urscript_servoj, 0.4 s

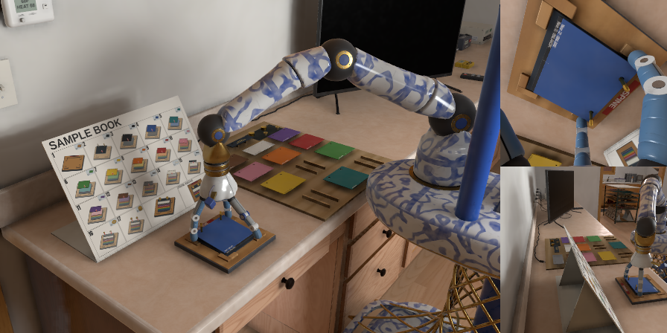R joints -43 58 18 65 -14 61 59, 407 473 800, -6 0 -100, 100 2 -6, 142, tips 0 -112 126, 64 31 150, -62 32 150. Torso joints 479. Base. Camera -312 1235 1492, 57 -69 -45, -77 -64 1
servoj([-0.7573, 1.0190, 0.3083, 1.1272, -0.2441, 1.0707, 1.0269])
rq_move(0)
set_thumb([0.000, -0.112, 0.126])
set_index([0.064, 0.031, 0.150])
set_middle([-0.062, 0.032, 0.150])
set_torso([0.479])
set_base([0.000, 0.000, 0.0000])

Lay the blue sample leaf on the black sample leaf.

set_thumb([0.000, -0.112, 0.127])
set_index([0.067, 0.034, 0.151])
set_middle([-0.066, 0.037, 0.150])
set_base([0.000, 0.000, 0.0001])
